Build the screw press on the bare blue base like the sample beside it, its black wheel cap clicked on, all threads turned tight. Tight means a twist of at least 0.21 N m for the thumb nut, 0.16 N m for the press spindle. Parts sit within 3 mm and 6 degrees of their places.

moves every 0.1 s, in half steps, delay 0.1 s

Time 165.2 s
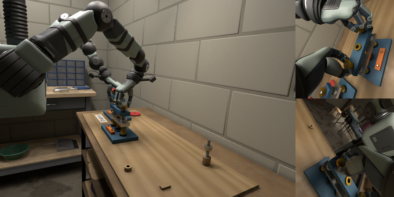C512 R477548442500600500422500437023t512521604i520558605m505556605r491534555e458467406 L461549471499600500400499506023t513478604i520443606m505443606r492466555e391457501

R499500498500600500500t502512496i499494498m500494497r500500497 L499500498500588500500t502481494i498511497m499511496r500500497
R499500496500612500500t502514496i499493498m499492497 L499500498499598498500t501482494i498511497m499512496
R499498496500614500500t502515496i499492498r500500498e552502390 L499498498500600500500m500511496r500500498
R499498496502614499500r500500498 L499498498500600500500t499482494i499511497r500500498
R497498497502614499500t503517495i499491498m500492497r500500498 L497498499500600500500r500500498
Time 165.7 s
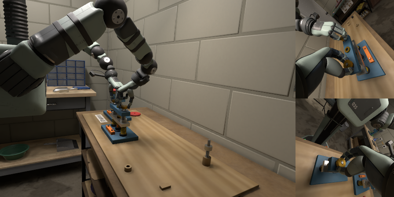C512 R477548442500600500402500519021t512522604i520557605m505555605r491534552e471467385 L461549470499600500432499573021t514478604i520444605m505444605r492466552e388466513

R497498497501612502500t503518495r500500498 L497498497499600498500
R497498497501612502500t503519494i498491498m500491497r500501498 L497498497500600500500t499481494r500500498
R497498497500614500500r500501498 L497498499500600500500
R497498499500614500500r500501498 L497498499500600500500
R496500499500612500500t504519494 L496498499500598500500t499481494r500499498
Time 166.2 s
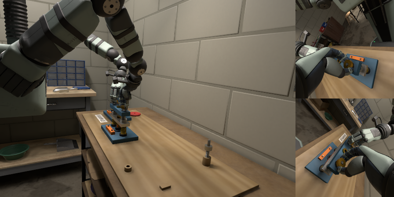C512 R477548441500600501466500594021t511522604i520557605m505555605r491535548e473465360 L461549470499600500515500599021t514478604i520444605m506444605r492466549e403468506

R496500499500610500500 L496500499500598500500
R496500499499610498500e461458549 L496498499500596500500
R496500501499608498500t502511497i499495498m500495498e471470571 L496498499500594500500t499489497i499505498m499505498
R496500501500602500500t500501500i500499500m500499500e469476592 L497498499500590500500t500499500i500501500m500501500r500500501
R496500501500590500500t500499500i500501500m500501500e473486597 L497498499500578500500t500501500i500499500m500499500
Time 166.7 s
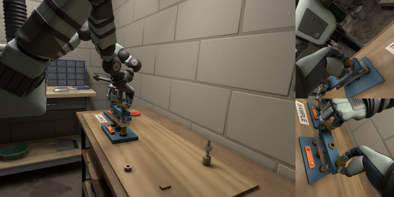C512 R477548441500600501560499580022t511522604i520557605m505555605r491535548e465457365 L461549471499600500586501552022t513479604i520444605m505444605r492465547e419468484

R497498503499556498500 L498498501500546500500
Rt500500499i500501500m500501500 L496500501500516500500t499500500i500499500m500499500
Rt501500500i500501500m500501500 Lt499500500m500499500
Rt501497500i500504500m500504500 Lt499504500i500496500m500495500
Rt502496500i500504500m500505500r500499504 Lt499504500i500495500r500501503
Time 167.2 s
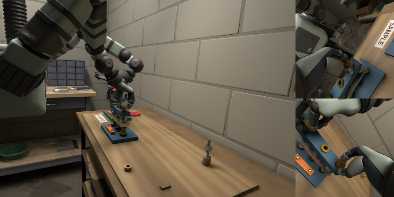C512 R477548441501600501583499555027t510519604i520559605m505558605r491535548e460454378 L461549471499600500597501525026t514481605i520442605m505442605r492465548e422467472

Rt503497500r500498505 Lr500501505
R497500499500496500500r500499505 L498498501502496499500t499501500
R497500499498464501500t501500501r500500504e536522455 L497498499501468497500r500500504
R497500499498428501500 L497498499499436498500
R499500498500406500500r500500502e558552395 L499500498498418501500t500499500
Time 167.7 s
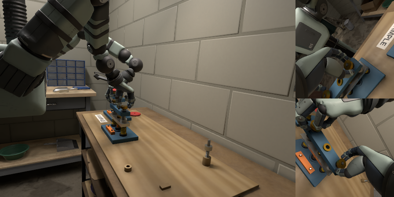C512 R477548441500600500572500569034t513515604i520562605m505562605r491534554e463456374 L461549471500600501592500540034t513485605i520437605m505438605r492466554e422467475

R499500498500400500500e540548411 L500500500500412500500
R497498499500394500500 L496500501500408500500
R496496501502390499500 L494498502500406500500
R496498501502386499500 L496498501500402500500
R498500501501386497500 L498498501499402498500
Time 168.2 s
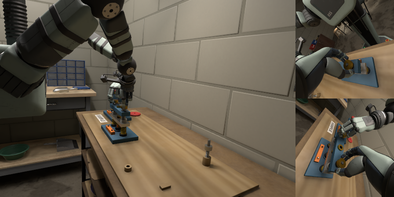C512 R477548441500600501477499597034t513516605i520562605m505562605r491534555e475469355 L461549470499600501524499597033t513484605i520437605m505438605r492466555e407468502

R497500499499386498500 L498498501499402498500
R496498499500386500500 L496498501499402498500
R496498499500388500500 L496498499500402500500
R496500499500388500500 L497498499500402500500
R495500497500386500500 L499498498499400498500
